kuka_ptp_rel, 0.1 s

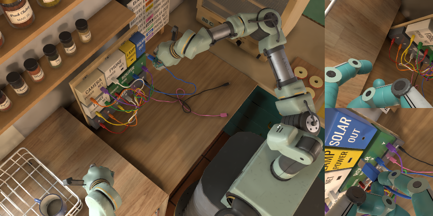R joints 117 31 -100 99 108 -90 -89, 610 -121 317, 57 5 -82, -82 -9 -57, 14, tips 0 28 100, 8 3 145, -8 2 145. L joints 81 75 -52 121 -120 95 -7, 485 338 298, 58 -27 -77, 70 -31 64, 29, tips 0 -29 102, 17 -9 146, -17 -9 146. Torso joints 386. Base. Camera 148 435 1333, 27 -36 -89, -77 -64 2

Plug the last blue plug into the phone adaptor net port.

R: PTP_REL {A1 -0.15, A2 -3.22, A3 -0.87, A4 -1.77, A5 -0.70, A6 -0.61, A7 2.54}
R: GRIP(0.0)
L: GRIP(29.1)
